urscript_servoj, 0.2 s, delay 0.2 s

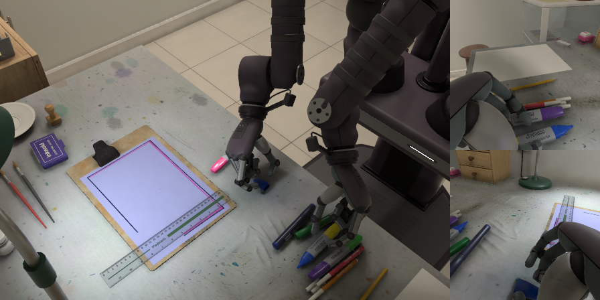R joints 4 27 11 131 -20 -15 24, 544 -75 762, -4 53 -85, 100 8 0, 20, tips 15 16 122, 16 68 122, 7 35 80, -9 33 70, -22 32 62. L joints -55 47 -37 111 119 -48 -3, 557 107 776, 56 3 -82, 4 -100 -1, 12, tips 16 -22 140, 15 -61 141, 7 -37 69, -9 -35 61, -23 -34 55. Torso joints 393. Camera 1009 310 1523, -45 -50 -74, -75 66 0
servoj([0.0703, 0.4786, 0.1833, 2.2893, -0.3433, -0.2624, 0.4240]) # right
rq_move(210) # right
set_thumb([0.015, 0.016, 0.122]) # right
set_index([0.016, 0.068, 0.122]) # right
set_middle([0.007, 0.035, 0.080]) # right
set_ring([-0.009, 0.033, 0.070]) # right
set_little([-0.022, 0.032, 0.062]) # right
servoj([-0.9671, 0.8203, -0.6521, 1.9448, 2.0847, -0.8349, -0.0588]) # left
rq_move(228) # left
set_thumb([0.016, -0.022, 0.140]) # left
set_index([0.015, -0.061, 0.141]) # left
set_middle([0.007, -0.037, 0.069]) # left
set_ring([-0.009, -0.035, 0.061]) # left
set_little([-0.023, -0.034, 0.055]) # left
set_torso([0.393])

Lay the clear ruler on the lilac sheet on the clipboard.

servoj([-0.2509, 0.4655, -0.0905, 2.2095, 0.0079, -0.2546, 0.3841]) # right
rq_move(192) # right
set_thumb([0.014, 0.010, 0.121]) # right
set_index([0.016, 0.073, 0.122]) # right
set_middle([0.007, 0.035, 0.079]) # right
set_ring([-0.009, 0.032, 0.069]) # right
servoj([-1.0333, 0.6053, -0.7553, 2.0762, 1.9119, -0.7728, -0.1075]) # left
rq_move(229) # left
set_thumb([0.015, -0.022, 0.140]) # left
set_middle([0.006, -0.036, 0.078]) # left
set_ring([-0.009, -0.032, 0.069]) # left
set_little([-0.022, -0.032, 0.062]) # left
